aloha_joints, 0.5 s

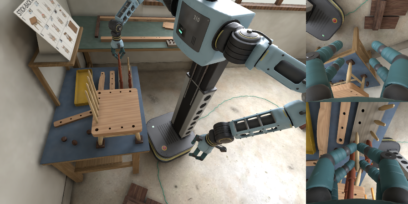R joints 49 89 -86 106 -103 55 22, 335 -447 908, 0 0 -100, -100 1 0, 0, tips 19 -6 130, 19 7 130, -19 11 131, -19 -11 131. L joints 86 110 -146 124 -127 32 73, 198 380 864, 15 -15 -98, 71 71 0, 50, tips 19 33 131, 19 -33 131, -19 -33 131, -19 33 131. Torso joints 844. Base. Camera 580 531 1595, -33 -54 -77, -90 43 9
[1.507, 1.928, -2.550, 2.166, -2.223, 0.557, 1.272, 0.44, 0.019, 0.033, 0.131, 0.019, -0.033, 0.131, -0.019, -0.033, 0.131, -0.019, 0.033, 0.131, 0.847, 1.546, -1.501, 1.849, -1.801, 0.954, 0.391, 0.00, 0.019, -0.006, 0.130, 0.019, 0.007, 0.130, -0.019, 0.011, 0.131, -0.019, -0.011, 0.131, 0.844, 0.000, 0.000, 0.000]

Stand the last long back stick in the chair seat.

[1.508, 1.927, -2.550, 2.166, -2.222, 0.557, 1.272, 0.44, 0.019, 0.033, 0.131, 0.019, -0.033, 0.131, -0.019, -0.033, 0.131, -0.019, 0.033, 0.131, 0.947, 1.672, -1.357, 1.987, -1.690, 1.176, 0.361, 0.00, 0.019, -0.005, 0.130, 0.019, 0.004, 0.129, -0.019, 0.007, 0.129, -0.019, -0.007, 0.129, 0.844, 0.000, 0.000, 0.000]
